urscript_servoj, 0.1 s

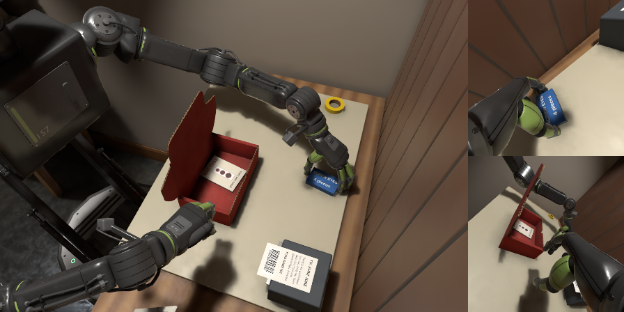R joints 70 29 -62 86 104 -65 -43, 498 -3 130, 0 26 -97, 0 97 26, 60, tips 15 9 124, 23 85 126, 6 84 125, -10 40 66, -22 39 59. L joints 50 38 -31 69 48 -66 17, 646 333 30, 2 -15 -99, -100 -6 -1, 81, tips 15 0 124, 23 -95 126, 6 -98 125, -10 -40 66, -21 -39 60. Torso joints 355. Base. Camera 792 -224 895, -36 45 -81, 81 58 -3
servoj([1.2134, 0.5105, -1.0826, 1.4982, 1.8194, -1.1394, -0.7566]) # right
rq_move(94) # right
set_thumb([0.015, 0.009, 0.124]) # right
set_index([0.023, 0.085, 0.126]) # right
set_middle([0.006, 0.084, 0.125]) # right
set_ring([-0.010, 0.040, 0.066]) # right
set_little([-0.022, 0.039, 0.059]) # right
servoj([0.8794, 0.6566, -0.5468, 1.2053, 0.8319, -1.1450, 0.2908]) # left
rq_move(39) # left
set_thumb([0.015, 0.000, 0.124]) # left
set_index([0.023, -0.095, 0.126]) # left
set_middle([0.006, -0.098, 0.125]) # left
set_ring([-0.010, -0.040, 0.066]) # left
set_little([-0.021, -0.039, 0.060]) # left
set_torso([0.355])
set_base([0.000, 0.000, 0.0000])

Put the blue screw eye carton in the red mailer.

rq_move(95) # right
set_ring([-0.010, 0.040, 0.065]) # right
rq_move(91) # left
set_thumb([0.015, -0.004, 0.124]) # left
set_index([0.024, -0.089, 0.125]) # left
set_middle([0.006, -0.091, 0.125]) # left
